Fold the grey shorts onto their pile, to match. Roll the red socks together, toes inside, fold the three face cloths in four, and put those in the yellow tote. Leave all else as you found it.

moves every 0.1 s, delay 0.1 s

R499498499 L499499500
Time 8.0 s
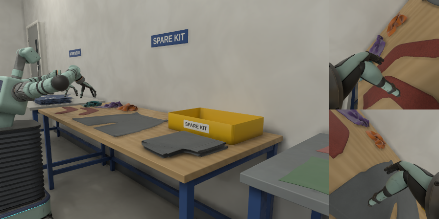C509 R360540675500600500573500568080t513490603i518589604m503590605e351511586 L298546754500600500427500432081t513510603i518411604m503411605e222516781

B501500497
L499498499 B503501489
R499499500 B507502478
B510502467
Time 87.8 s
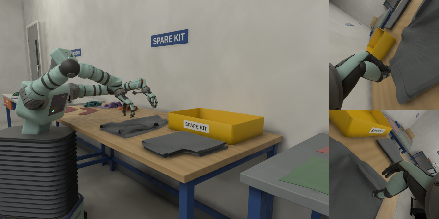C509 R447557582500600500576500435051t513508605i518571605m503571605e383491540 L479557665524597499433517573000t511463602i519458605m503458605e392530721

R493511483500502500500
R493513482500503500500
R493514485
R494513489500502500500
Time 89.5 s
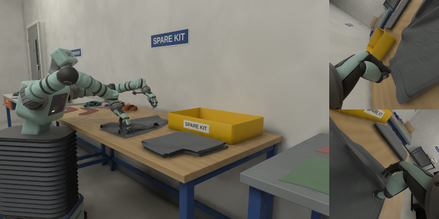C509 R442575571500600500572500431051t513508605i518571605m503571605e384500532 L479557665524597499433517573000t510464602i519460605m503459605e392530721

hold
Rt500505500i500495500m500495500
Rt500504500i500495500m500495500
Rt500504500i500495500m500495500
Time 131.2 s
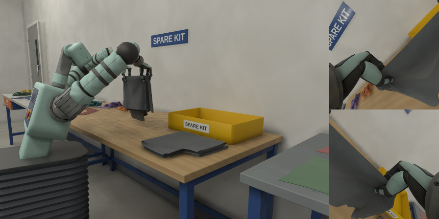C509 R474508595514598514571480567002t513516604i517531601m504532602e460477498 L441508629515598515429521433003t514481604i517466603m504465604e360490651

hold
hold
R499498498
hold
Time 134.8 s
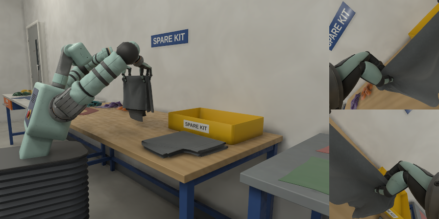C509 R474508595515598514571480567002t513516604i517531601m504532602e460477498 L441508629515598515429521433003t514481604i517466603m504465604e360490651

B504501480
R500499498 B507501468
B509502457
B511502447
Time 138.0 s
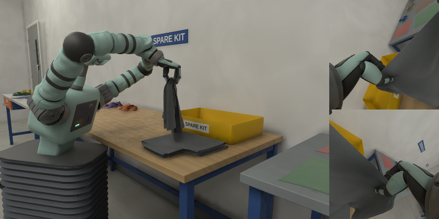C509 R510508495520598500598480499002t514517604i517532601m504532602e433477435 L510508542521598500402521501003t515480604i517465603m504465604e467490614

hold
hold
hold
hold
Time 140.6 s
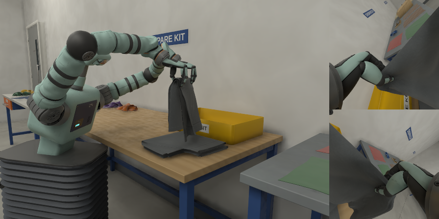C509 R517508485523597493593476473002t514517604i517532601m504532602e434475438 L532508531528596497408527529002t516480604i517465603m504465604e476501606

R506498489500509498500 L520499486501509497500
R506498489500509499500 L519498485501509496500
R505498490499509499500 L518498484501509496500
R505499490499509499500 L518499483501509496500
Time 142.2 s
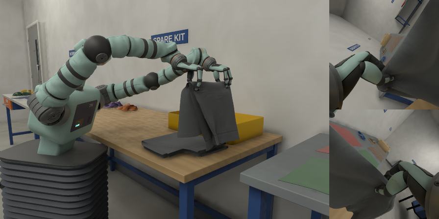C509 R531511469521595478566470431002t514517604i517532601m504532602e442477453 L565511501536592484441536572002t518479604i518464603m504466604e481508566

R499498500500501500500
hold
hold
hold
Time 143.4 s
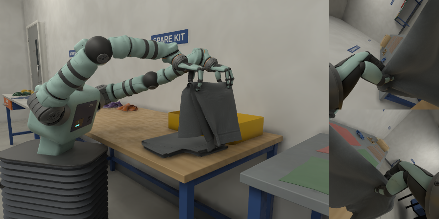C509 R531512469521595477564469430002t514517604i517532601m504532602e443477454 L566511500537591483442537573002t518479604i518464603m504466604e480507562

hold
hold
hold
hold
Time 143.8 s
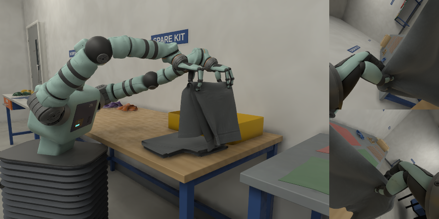C509 R531511469521595477564469430002t514517604i517532601m504532602e443477454 L566511500537591483442537573002t518479604i518464603m504466604e480506562

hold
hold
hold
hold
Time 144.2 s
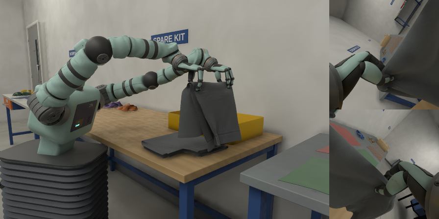C509 R531512469521595477564469430002t514517604i517532601m504532602e443477454 L566511500537591483442537573002t518479604i518464603m504466604e480506562

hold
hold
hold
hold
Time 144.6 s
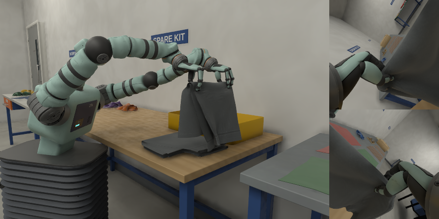C509 R531512469521595477564469430002t514517604i517532601m504532602e443477454 L566511500537591483442537573002t518479604i518464603m504466604e480506562

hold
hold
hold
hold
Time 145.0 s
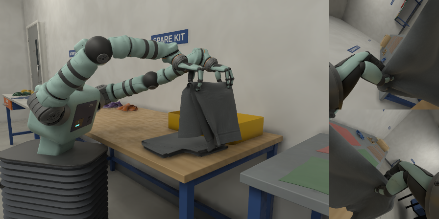C509 R531512469521595477564469430002t514517604i517532601m504532602e443477454 L566511500537591483442537573002t518479604i518464603m504466604e480506562

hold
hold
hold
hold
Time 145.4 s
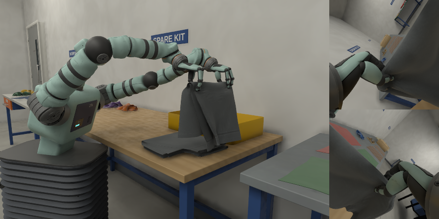C509 R531512469521595477564469430002t514517604i517532601m504532602e443477454 L566511500537591483442537573002t518479604i518464603m504466604e480506562

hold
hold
R496501502 L495502503
R494505504500500499500 L493506506
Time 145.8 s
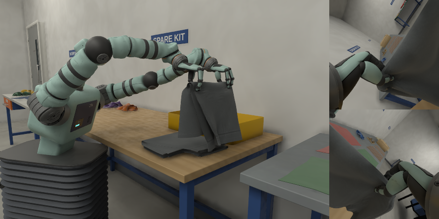C509 R531512469521595477564469430002t514517604i517532601m504532602e443477454 L566511500537591483442537573002t518479604i518464603m504466604e480506562

R492509506 L491511509499500500500
R491513509 L490514510499500501500
R490514510501499500500 L489514511
R490513509 L489514511499501501500
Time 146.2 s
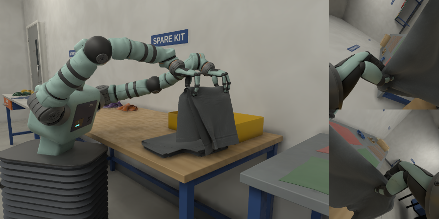C509 R528517472522595477564469430002t514517604i517532601m504532602e442477453 L563517504537591483441537572002t518479604i518464603m504466604e484513572

R489513509501500499500 L489514510
R489513509501500499500 L489514510499500502500
R489513509 L489514511499500502500
R490513510501500500500 L489513511
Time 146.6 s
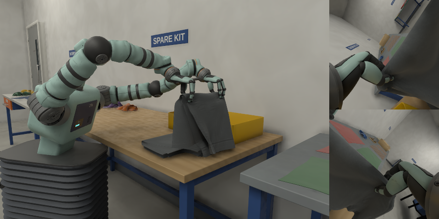C509 R524524476523595479564469430002t514517604i517532602m504532602e442477452 L559523508535592481441537572002t518479604i518464603m504466604e485519583

R490512510 L489513511499500501500e500508518
R489512510501499500500 L489513511499500502500
R488511510 L488512511
R488511510 L488511511
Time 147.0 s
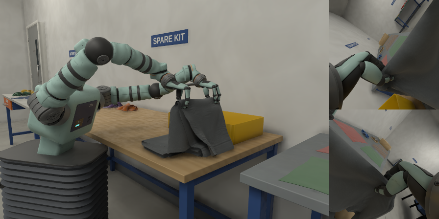C509 R520530481524595480565469431002t514517604i517532602m504532602e443478452 L555530513534592480440538571002t518479604i518464603m504466604e485523592

R488511511501500499500 L488511512499501501500
R488510511 L489511512499501502500
R488510511500499500500 L489511512499500502500
R488510511 L488511512
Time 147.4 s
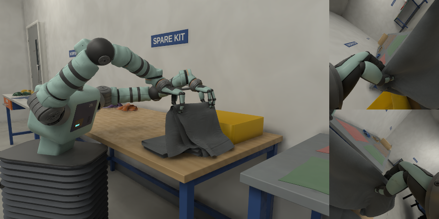C509 R516535485525595481565469430002t514517604i517532602m504532602e444478454 L551535517533592479440538571002t518479604i518464603m504466604e484527600

R488511511501499500500 L488511512499500501500
R488511511 L488511511
R489511511501499499500 L489511511499500501500
R489511511 L489512511498500501500
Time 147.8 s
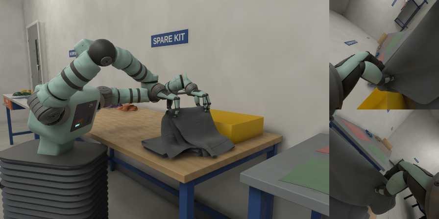C509 R511541491526595482566469431002t514517604i517532602m504532602e445479456 L546541523532592478440538570002t518479604i518464603m504466604e481530608

R489512510500499499500 L489512511498501501500
R489512510 L489511512498501501500
R488512510501499499500 L488512511498500501500
R488511510e507509505 L489512511
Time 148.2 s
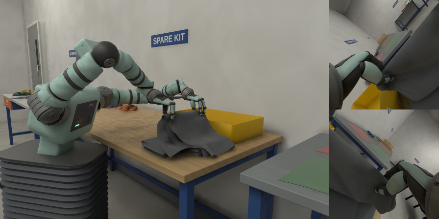C509 R507547496527595482566468432002t514517604i517532602m504532602e447480459 L542547528531592474439540569002t518479604i518464603m504466604e478534616

R489511510500499499500 L489512511499500501500
R489512510500499499500 L489512511498500501500
R489512510501499499500 L489512511498500501500
R489512510501499499500 L489512511498501501500
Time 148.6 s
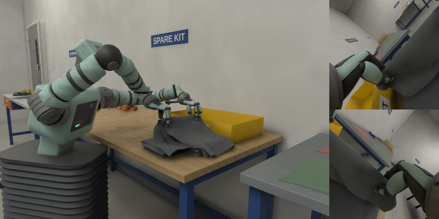C509 R502553501529594483567467433002t514517604i517532602m504532602e449483463 L537553533530591472439541568002t518479604i518464603m504466604e474537623

R489512510501499499500 L489512510
R489512509500499499500 L489512510499500501500
R491509507 L491510508498500501500
R493506505500500499500 L494506506
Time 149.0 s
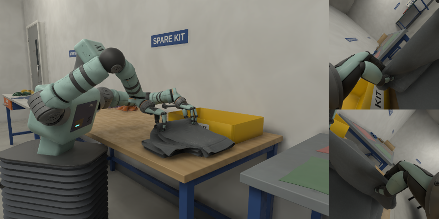C509 R499558505531594484567467434002t514517604i517532602m504532602e451485467 L534558537529591470439542567002t518479604i518464603m504466604e470539628

L496502502
R498500500 L498500500
hold
hold
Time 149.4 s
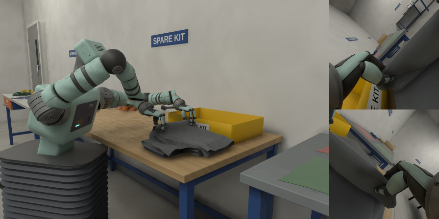C509 R497560506532593484567466434002t514517604i517532602m504532602e451486469 L532560539529591469439542567002t518479604i518464603m504466604e468540630

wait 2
R497499501 L497498501
R495500503501499499500 L495499503499500499500
R493501505 L493501506
R492502506500499499500 L492502507499500498500
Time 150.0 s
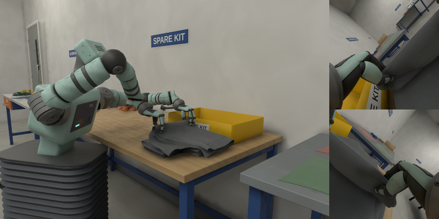C509 R496561507532593485567466434002t514517604i517533602m504532602e451486470 L531561540529590468439543566002t518479604i518464603m504466604e467540632

R492502506500499499500 L492501507498500498500
R492502506 L492501508
R492502506500499498500 L492502508499500499500
R491502507 L492502507498500498500
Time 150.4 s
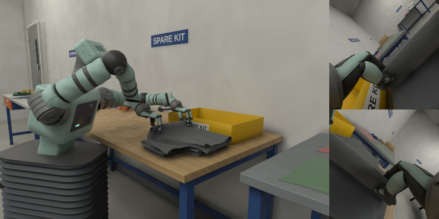C509 R493563510534593485567465435002t514517604i517533602m504532602e452487473 L528562543531589466440546565002t518479604i518464603m504466604e463541636

R491502507 L491502507498500498500
R492502506501499499500 L491502507498500499500
R493502505 L493501506499500499500
R495501503500500499500 L495500504
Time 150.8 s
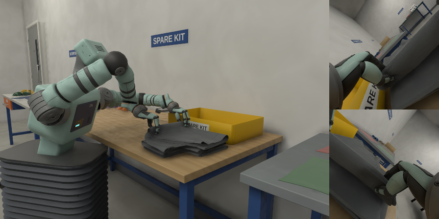C509 R490564514536592486567464436002t514517604i517533602m504532602e452487476 L525563546533587464441549564002t518479604i518464603m504465604e459541640

R497499501500500499500 L497499502500500499500
hold
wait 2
R498499500t502525492i498490494m500500499 Lt499471489i498514492m500503497
Rt500508499i501512503m499518504 Lt497489498i500493502m499484503
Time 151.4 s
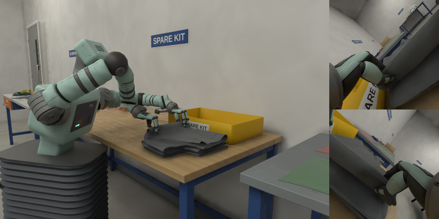C509 R490565514537592486567463436002t514517604i517533602m504532602e452488478 L525564547534587463441550564002t518479604i518464603m504465604e457541641

Rt499489501i502537505m498538505 Lt495513501i501467503m499466503
R499498499t499481501i502539504m499539503 Lt495523501i500464502m499463502
Rt499478500i499532500m501530499 Lt497528499i499467498m498474499
Rt500488499i499518498m502516498 Lt499517498m499484497
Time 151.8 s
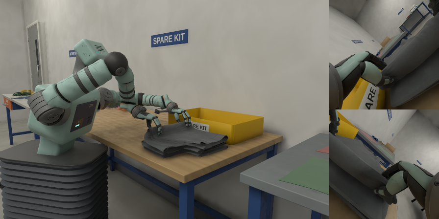C509 R490565515537592486567463436028t513515605i519554607m502557607e452488478 L525564547534587463441550564025t515482605i518445607m504443607e457541641

Rt500496499 Lt500505499i500492499m499492498
Lt500499500
Ri500501500
R498498500 L498498500
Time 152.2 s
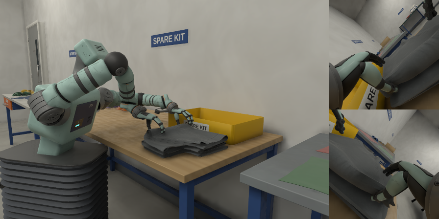C509 R490565514537592486567463436068t513499604i518579605m504580605e452488478 L525564547534587463441550564069t513502604i518420605m503421605e457541641

hold
R498499500 L497498500
R498499501 L497498500
R497498501 L497498501
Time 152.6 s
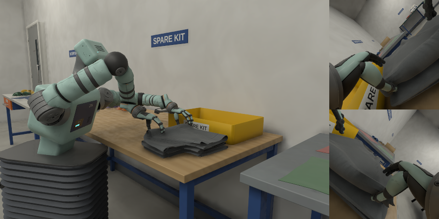C509 R489565515537592486567463436068t513499604i518580605m504580605e452488478 L524564548534587464441550564068t513501604i518420605m503421605e457541641

R497498501 L497498501
R497498501 L497498501
R497498502501499501500 L496498502
R496497503 L494498503
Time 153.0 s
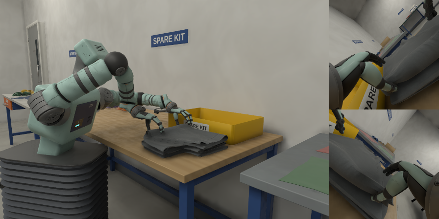C509 R489565516537592486567463436068t513499604i518580605m504580605e451488479 L523564549534587463441550564068t513501604i518420605m503421605e456540642

R495496504502499501500 L493498504
R494496506502499502500 L493497505
R493496506e502502499 L492495506
R493495506501499502500 L492495506
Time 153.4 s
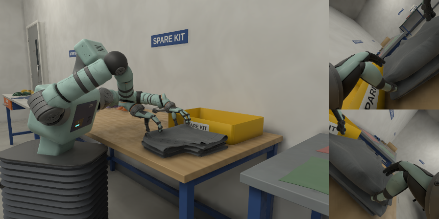C509 R487564518534593488569467436068t513499604i518580605m504580605e451487479 L521563551534587463441550564068t513501604i518420605m503421605e454539644

R494494506502499502500 L492495506500500501500
R495494505502499503500 L492494506501499502500
R495491504502498503500 L493492505503498502500
R495488504502496504500 L493489504504497503500
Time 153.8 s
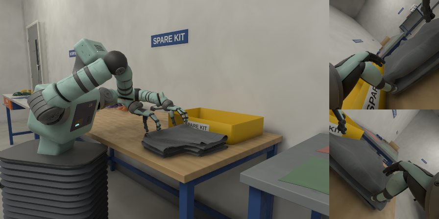C509 R484562521531595491572471437068t513499604i518580605m504580605e451487478 L518561554533588465440548564068t513501604i518420605m503421605e451534646

R496486504502496505500 L493485504504497504500
R497484503502496505500 L493483504505497505500
R498483502501496505500 L494482505505496505500
R499483499500495505500 L494482504505495506500
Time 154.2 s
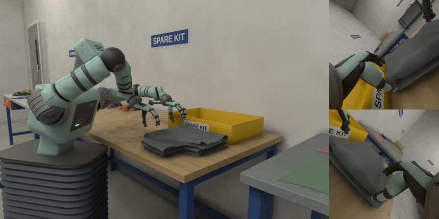C509 R483557523525597495576477440068t513499604i518580605m504580605e450484474 L516556556530591471435541564068t513501604i518420605m503420605e450528647

R502483496500494506500 L493482503505493506500
R506482492500493506500 L492482502505491506500
R509481488499492506500 L492481501506491507500
R512481485499492507500 L492481500506491507500
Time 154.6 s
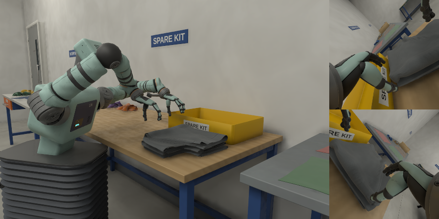C509 R485549521516599497584485448068t513499604i518580605m504580605e448481467 L513549558523596482424529558068t513501604i518420605m503420605e451522646

R512482485499493506500 L493482500505492506500
R510485487499495504500 L494485500504494505500
R506490491499497502500 L496490500503496503500
R502495496500499501500 L497495500501498501500
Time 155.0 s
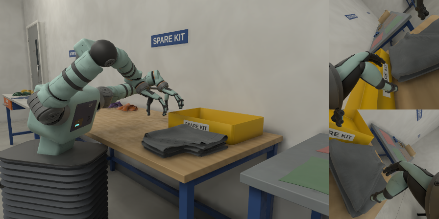C509 R490542515508600496590491457068t513499604i518580605m504580605e446480458 L510542559516598491416518551068t513501604i518420605m503420605e455519642

hold
L499498499
hold
L501500499501500501500
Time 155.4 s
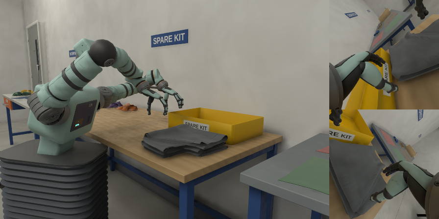C509 R490542515508600496590492457068t513499604i518580605m504580605e446480457 L510542559515598491415517550068t513501604i518420605m503420605e455518642

L504505499502501503500
L509510498503502505500
L513515497504503506500
L513517497505504507500
